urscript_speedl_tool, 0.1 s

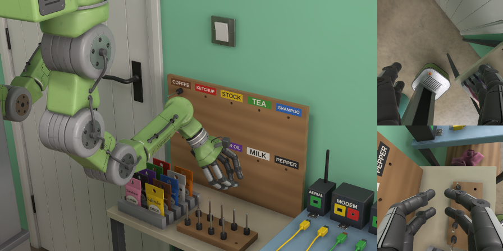R 99 844 1502, 58 81 -3, -44 28 -85, 14, tips 18 -15 147, 18 15 147, -18 16 147, -18 -16 146. L -398 744 1802, 0 100 0, 99 0 11, 126, tips 18 74 147, 18 -74 147, -18 -74 147, -18 74 147. Base. Camera 1011, -1 41 91, 100 3 0

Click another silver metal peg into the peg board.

speedl(in_tool([0.087, 0.095, 0.150, -0.25, 0.26, -0.91]), a=5) # right
rq_move(225) # right
set_thumb([0.000, 0.000, 0.000]) # right
set_index([0.000, 0.000, 0.000]) # right
set_middle([0.000, 0.000, 0.000]) # right
set_ring([0.000, 0.000, 0.000]) # right
speedl(in_tool([-0.002, 0.003, -0.001, 0.00, 0.00, 0.00]), a=5) # left
rq_move(0) # left
set_thumb([0.000, 0.000, 0.000]) # left
set_index([0.000, 0.000, 0.000]) # left
set_middle([0.000, 0.000, 0.000]) # left
set_ring([0.000, 0.000, 0.000]) # left
set_base([0.000, 0.000, 0.00])
